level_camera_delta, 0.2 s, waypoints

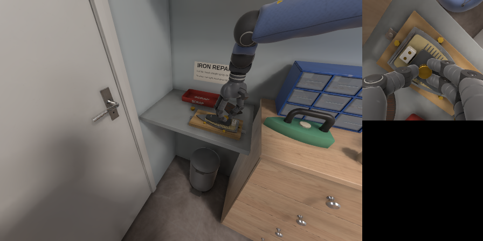R 220 373 511, 0 100 -1, -98 0 -19, 12, tips 0 -17 176, 15 17 177, -15 18 177. Base. Camera 1301, 0 62 79, 100 0 0

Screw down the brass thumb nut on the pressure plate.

R498500500500548499488t500519491i500486494m500484493 B500500500
